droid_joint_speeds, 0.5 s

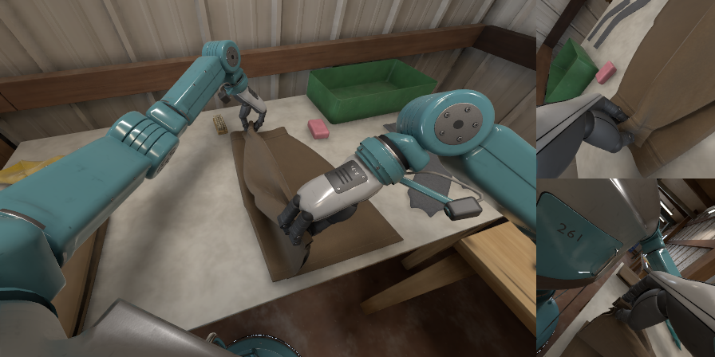R joints 80 23 -62 112 113 -76 -43, 334 24 155, -16 20 -97, -58 77 26, 0, tips 16 43 123, 22 58 126, 4 54 124. L joints 79 20 -31 48 50 -87 -46, 679 272 50, -8 27 -96, -58 77 26, 0, tips 13 -43 123, 23 -57 125, 4 -57 125. Torso joints 208. Base. Head 20 50. Camera 184 26 456, 60 22 -77, 34 -94 0

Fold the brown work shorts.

[-0.13, 0.10, 0.05, -0.06, 0.07, -0.02, -0.21, 1.00, 0.000, 0.000, 0.000, 0.000, 0.000, 0.000, 0.000, 0.000, 0.000, 0.01, -0.03, -0.07, 0.01, -0.07, 0.00, 0.00, 1.00, 0.000, 0.000, 0.000, 0.000, 0.000, 0.000, 0.000, 0.000, 0.000, 0.000, 0.001, -0.001, 0.000, 0.00, 0.00]
